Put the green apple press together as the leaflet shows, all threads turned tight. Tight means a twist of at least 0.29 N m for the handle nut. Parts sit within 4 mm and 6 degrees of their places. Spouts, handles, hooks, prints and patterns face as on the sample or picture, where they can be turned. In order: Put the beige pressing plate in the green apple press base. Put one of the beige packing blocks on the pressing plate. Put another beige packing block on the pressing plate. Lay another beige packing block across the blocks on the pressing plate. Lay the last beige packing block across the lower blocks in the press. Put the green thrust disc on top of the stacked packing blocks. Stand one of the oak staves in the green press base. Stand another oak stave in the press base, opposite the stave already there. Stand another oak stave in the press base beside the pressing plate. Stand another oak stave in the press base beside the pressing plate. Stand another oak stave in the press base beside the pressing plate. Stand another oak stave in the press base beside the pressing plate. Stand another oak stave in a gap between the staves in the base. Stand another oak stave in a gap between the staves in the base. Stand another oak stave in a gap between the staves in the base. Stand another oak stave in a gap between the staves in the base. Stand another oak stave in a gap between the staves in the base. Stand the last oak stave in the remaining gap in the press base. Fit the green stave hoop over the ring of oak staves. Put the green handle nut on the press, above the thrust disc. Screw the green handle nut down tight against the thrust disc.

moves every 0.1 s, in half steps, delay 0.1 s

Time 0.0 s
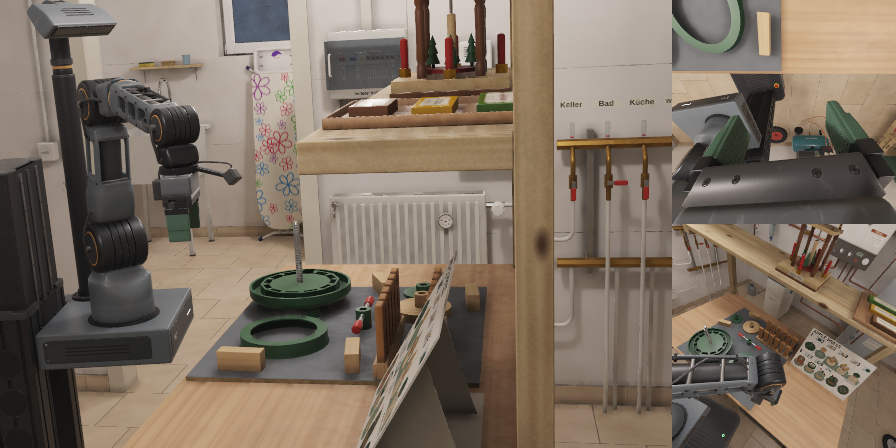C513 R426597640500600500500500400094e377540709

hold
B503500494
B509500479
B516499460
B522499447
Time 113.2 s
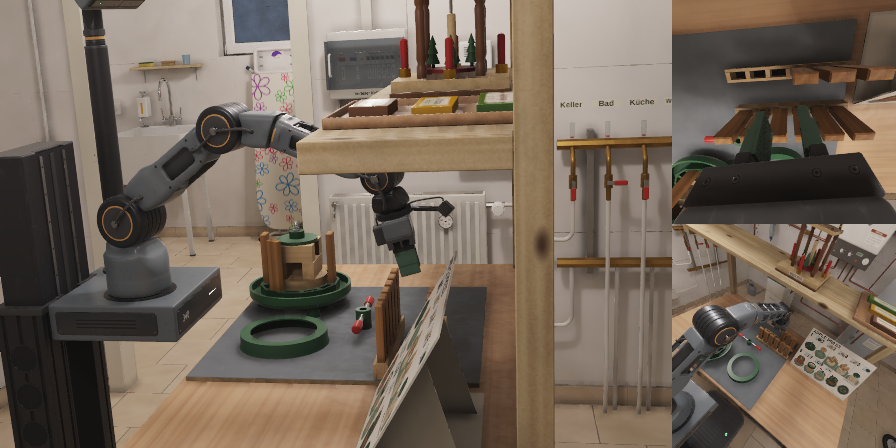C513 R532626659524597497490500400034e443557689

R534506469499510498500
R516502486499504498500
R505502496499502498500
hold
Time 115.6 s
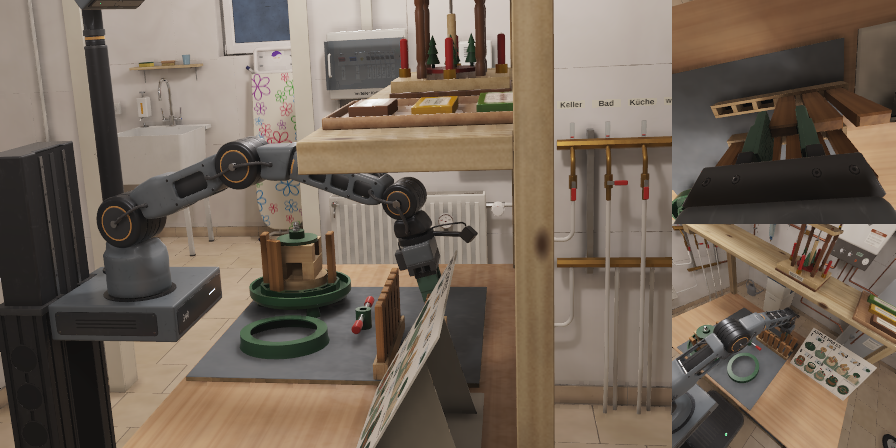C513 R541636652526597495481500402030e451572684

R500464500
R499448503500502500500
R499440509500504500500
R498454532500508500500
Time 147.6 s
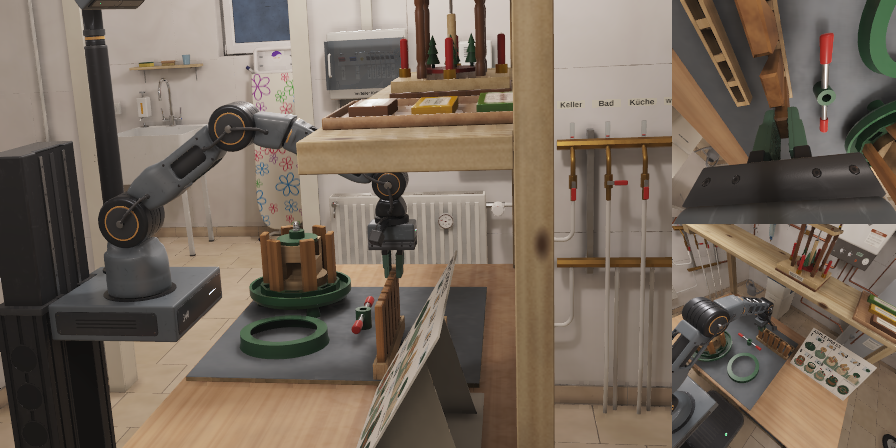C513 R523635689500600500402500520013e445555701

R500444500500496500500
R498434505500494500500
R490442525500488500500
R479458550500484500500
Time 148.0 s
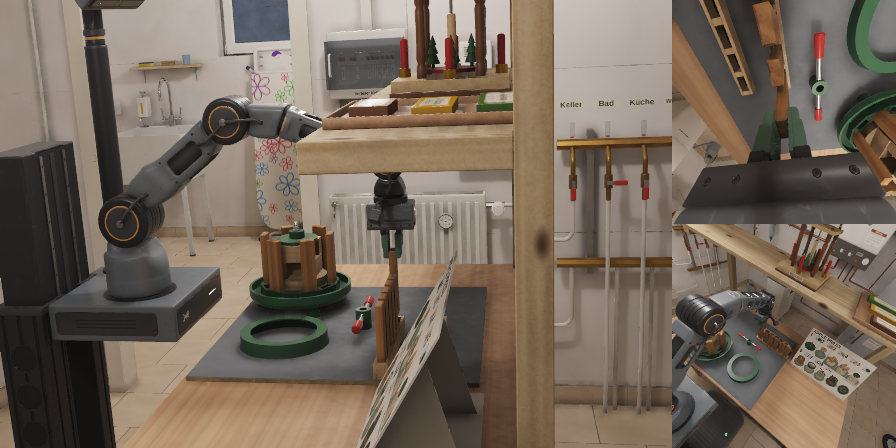C513 R523625689500600500402500518013e443552701

R467478577500480500500
R459490595500478500500
R455496602501478502500
R453496603501478502500
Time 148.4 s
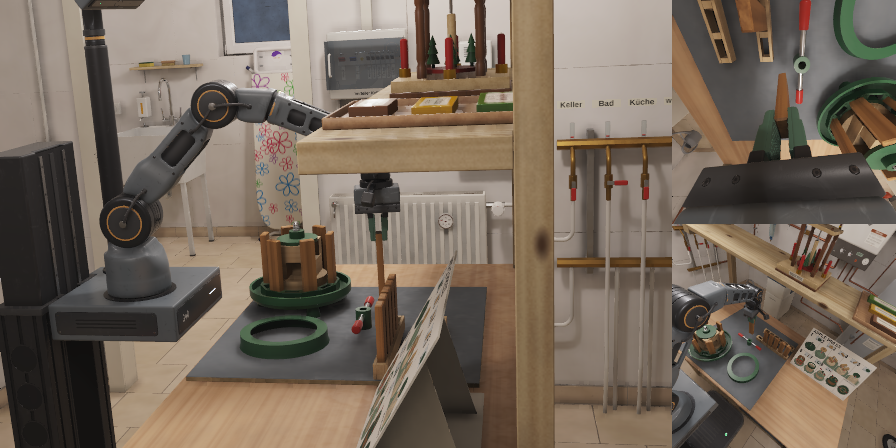C513 R515619707501600499400501501013e436544708

R453496603501478502500
R455496602500478500500
R455496602500478500500
R455496602501478502500
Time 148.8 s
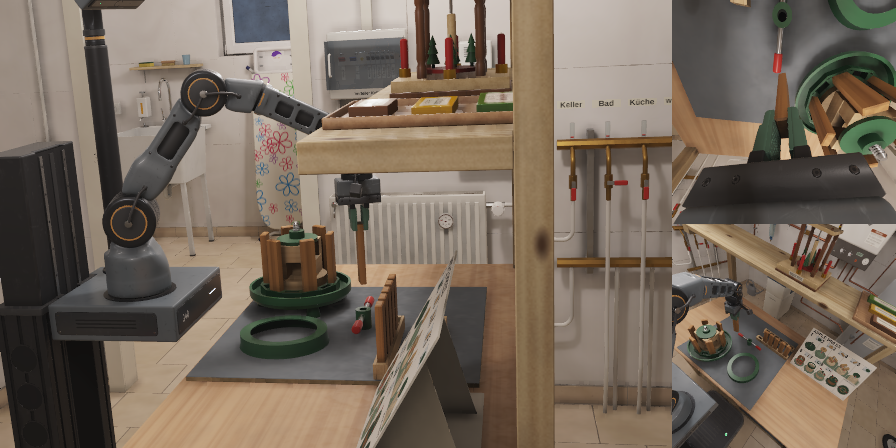C513 R505619729500600499401500485013e428538717

R456496600503480501500
R458498593502480499500
R469498570500484500500
R480498545501490502500
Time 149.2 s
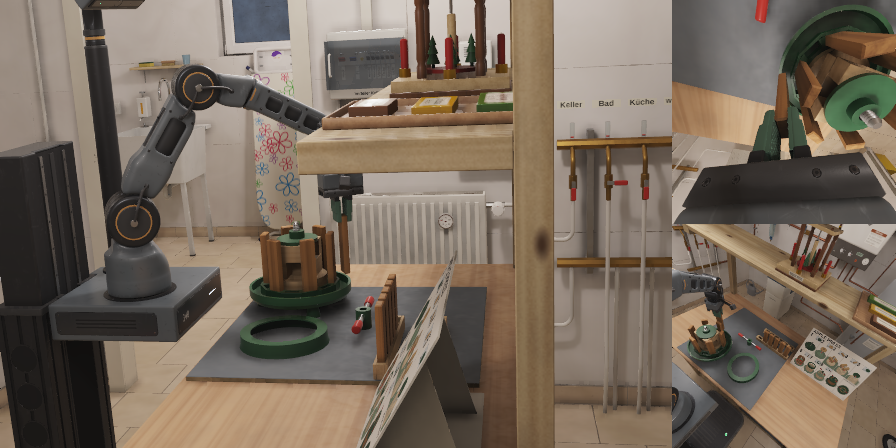C513 R495618749501600499405500470013e422536723

R493500522
R498500507
hold
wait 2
R485500494499500498500
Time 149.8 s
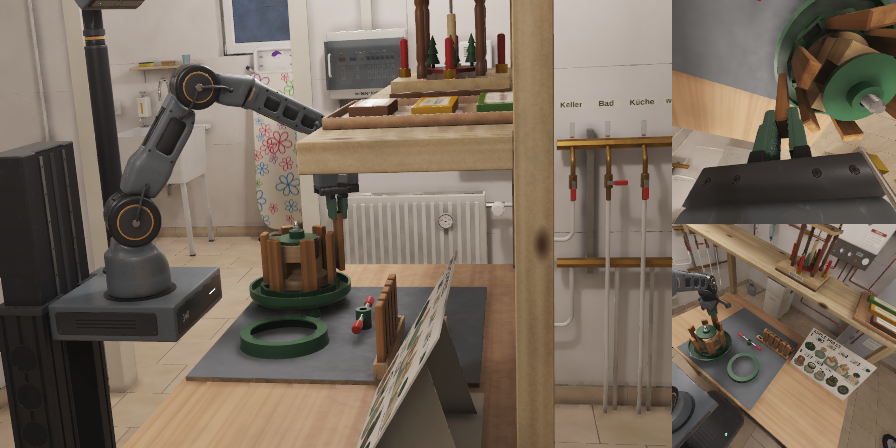C513 R494618753500600500405499467013e422536726

R469500490
R467508490
R478518493
R490524497
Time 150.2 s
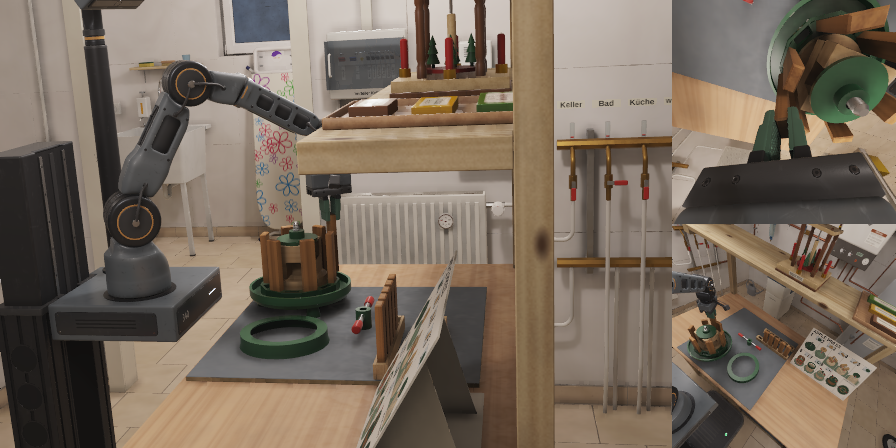C513 R490618752501600499405500467013e418533724

R497524499
R500526500
R500526500
R499522498
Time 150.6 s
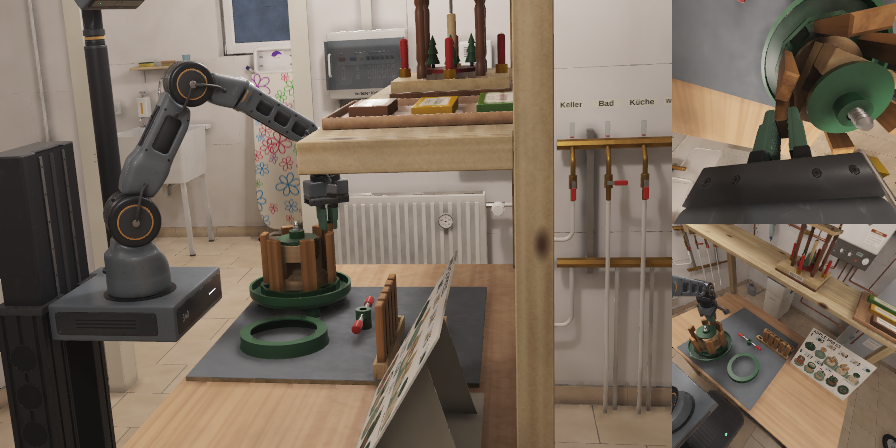C513 R488624751500600499405500467013e419534725

R499516498
R500510500
hold
hold
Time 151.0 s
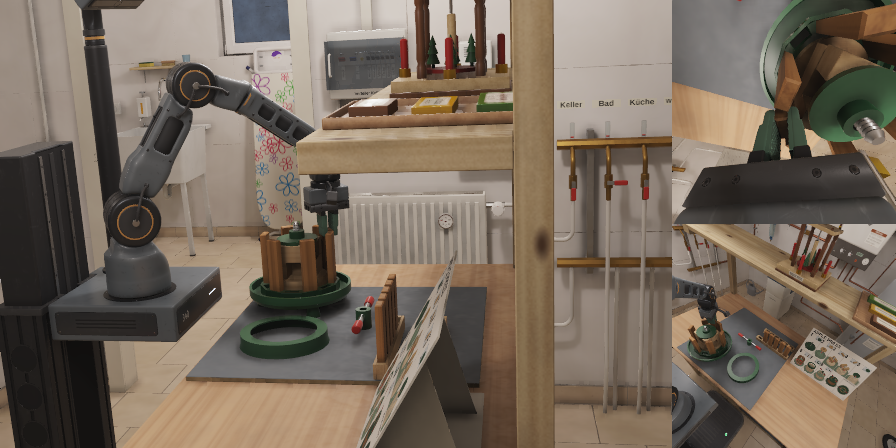C513 R488627751501600500405500467013e420535725

R500506500500500500510
R500506500500500500508
hold
hold
hold
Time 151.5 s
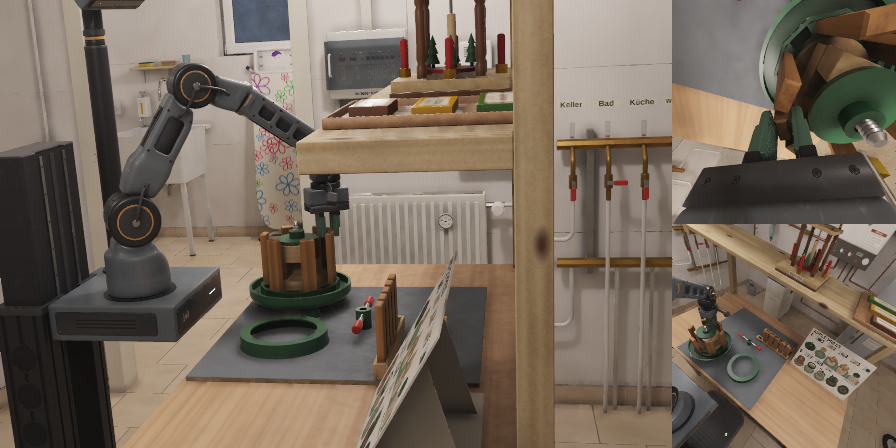C513 R488628751500600499405500467021e420535725

hold
R500490500
R500476500
R501460496499502498500
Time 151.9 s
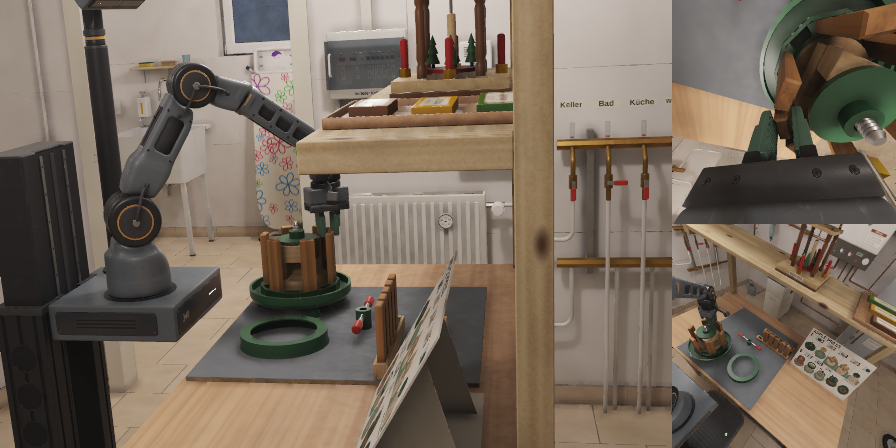C513 R488627751500600499405500467021e420535725

R505448490500508500500
R514454472500512500511
R523476450500514500500
R532498428500516500500
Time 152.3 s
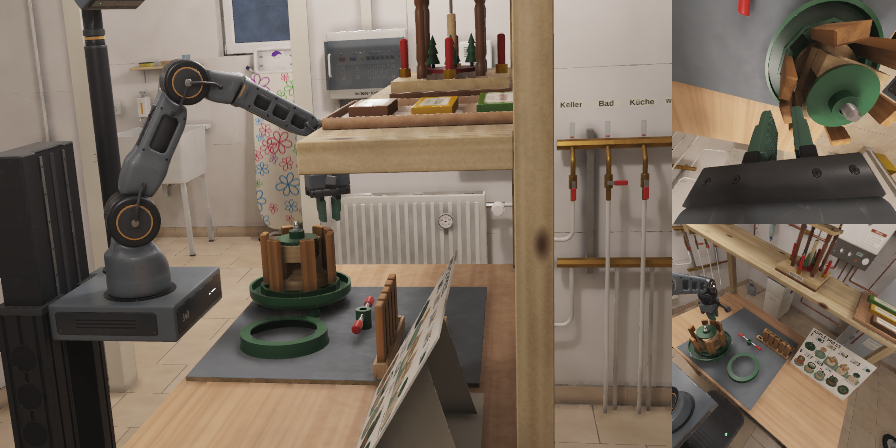C513 R490617747501600499404501473021e417533723

R539512410501518502500
R541516405500518500500
R541518403500518500500
R542518403500518500500
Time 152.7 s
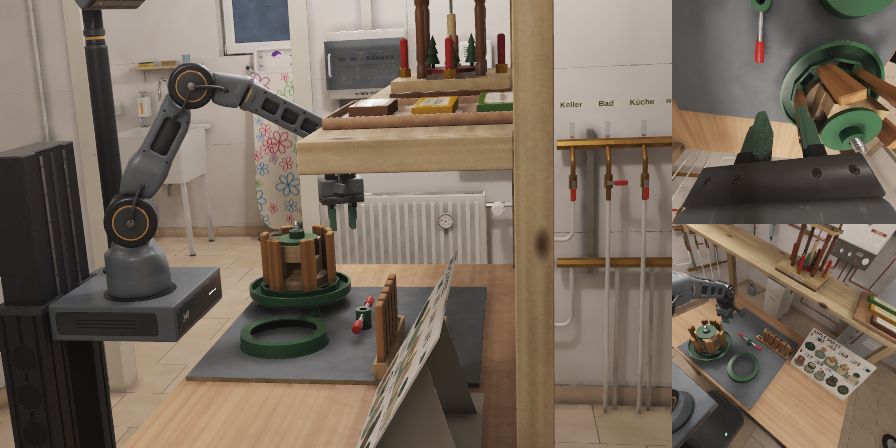C513 R498619729501600500401500486032e421534718

R542518403500518500500
R542516403500518500500
R541516403499518498500
R542518403499518498500
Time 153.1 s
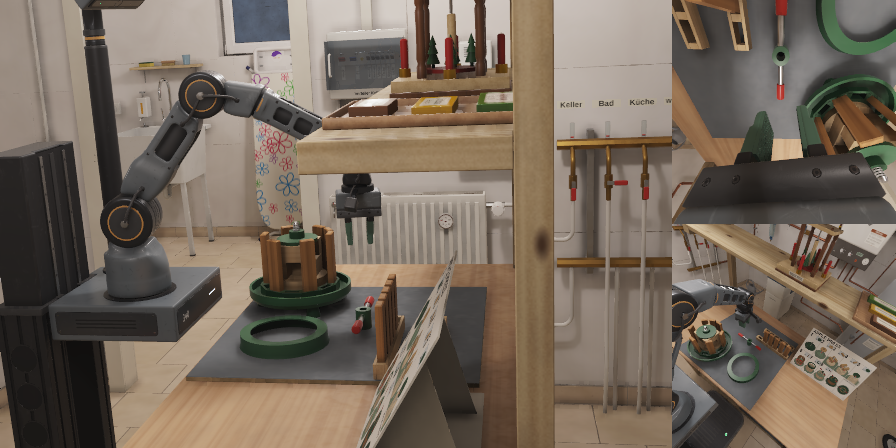C513 R507623708500600500400500500032e429539711

R542518403498518501500
R541518405498518501500
R541516410500516500500
R533514425500514500500
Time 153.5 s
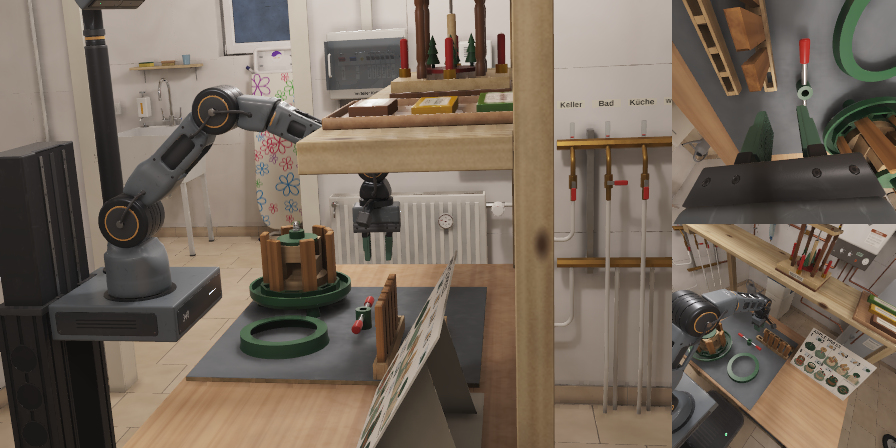C513 R516627688500600500401500513032e438547702

R522510448499510498500
R513504470
R504500488499502498500
hold
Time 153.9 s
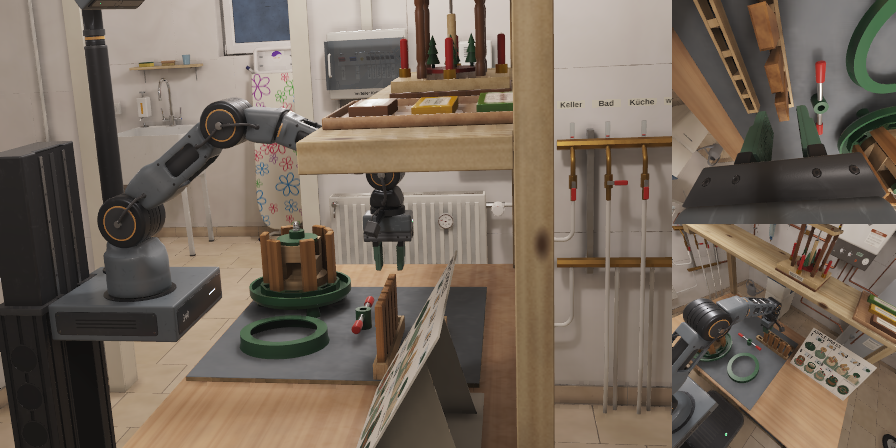C513 R521628677500600500402500519032e442553696

R501500502
hold
R501508502
R503522503
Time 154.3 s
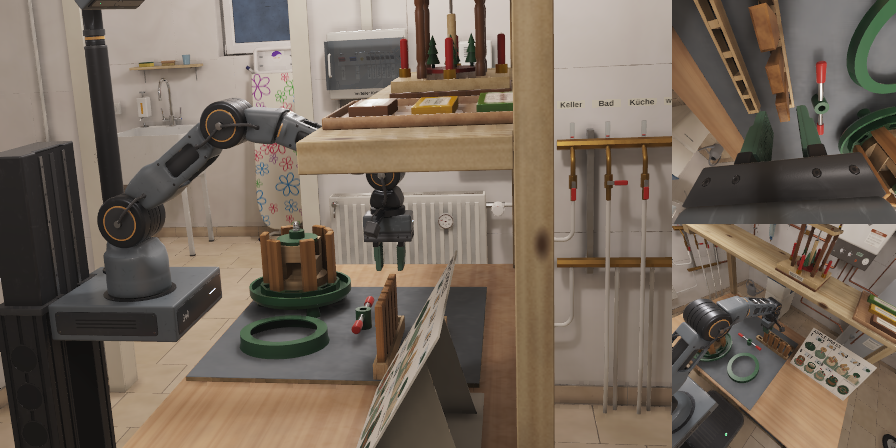C513 R521628678501600500402501519032e443553696

R503532503
R501534502
R498524501
R500512500
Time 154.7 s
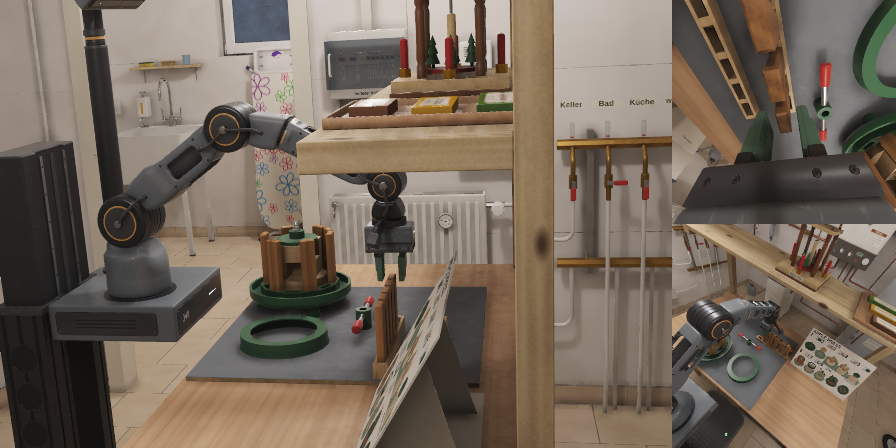C513 R521635678501600500402501519032e444555696

hold
hold
R500500500500500500475
hold
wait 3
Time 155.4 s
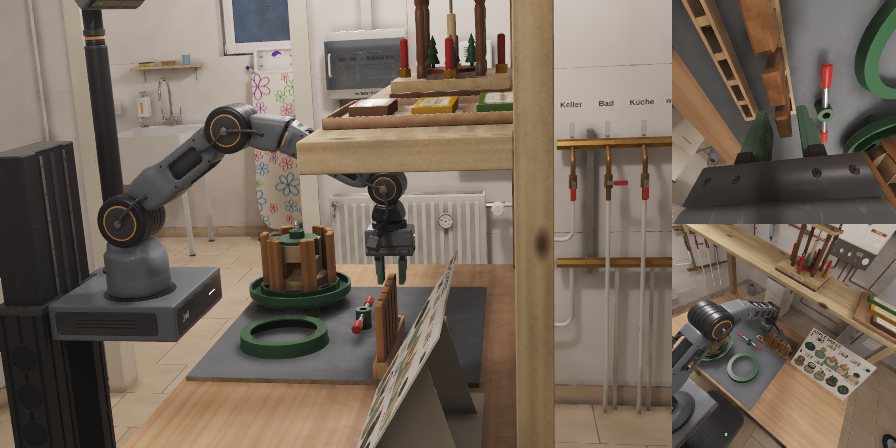C513 R521636678501600500402501519032e445556696

hold
hold
hold
R500490500
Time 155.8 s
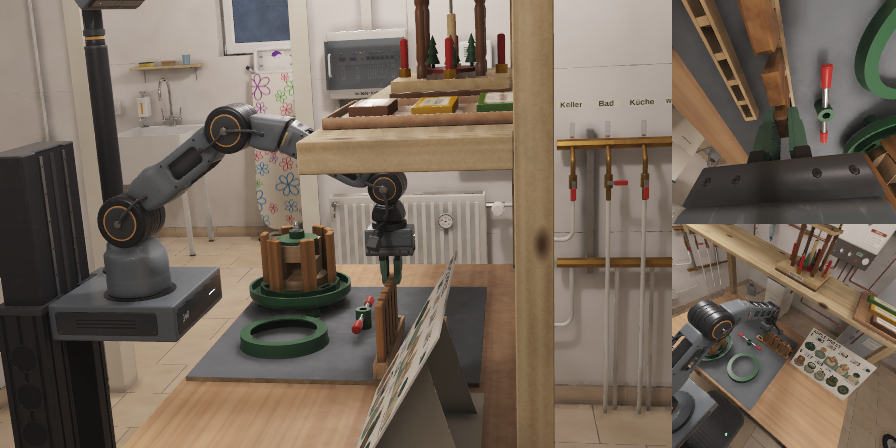C513 R521636678501600500402501519013e445556696

R500474500
R498456501500502500500
R497442503500504500500
R489446517500508500500
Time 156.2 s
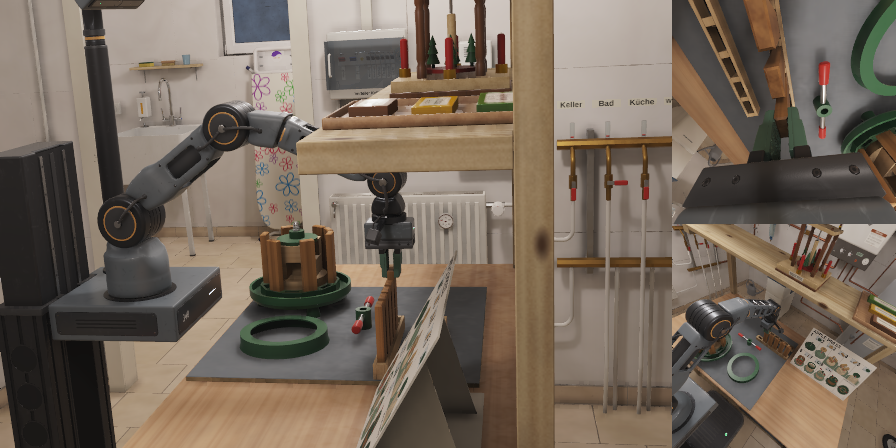C513 R521631678501600500402501520013e443554696

R478464539498514501500
R463480564498520501500
R449486583500524500500
R441488592500526500500
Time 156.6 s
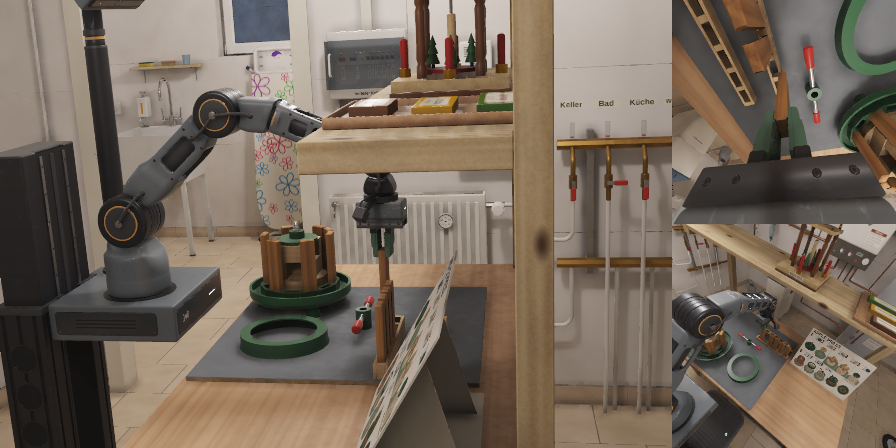C513 R517622686501600499404501529013e437547701

R440488595500526500500
R440490595501526502500
R440490595501526502500
R440490595502526499500
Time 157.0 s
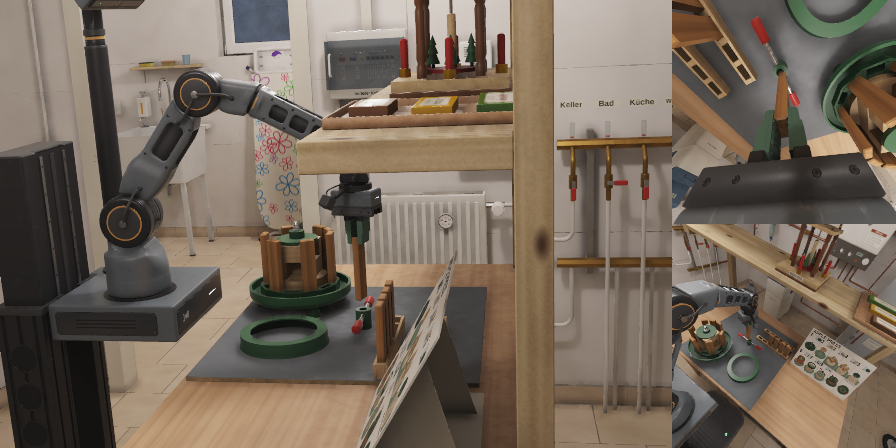C513 R505620703501600499411501545013e426537709

R442488594502526499500
R451490578500522500500
R468494554501516502500
R483498529501508502500
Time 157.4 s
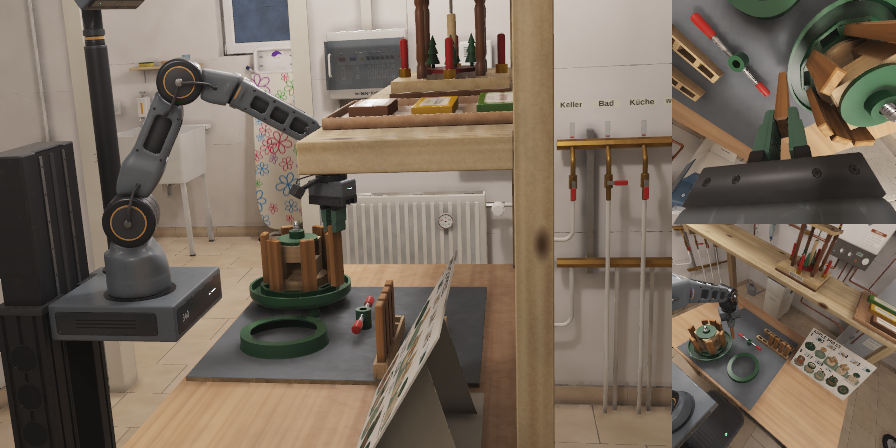C513 R491618725501600499422501562013e416531715

R493498511
R499498503500500500500
R500500500
hold
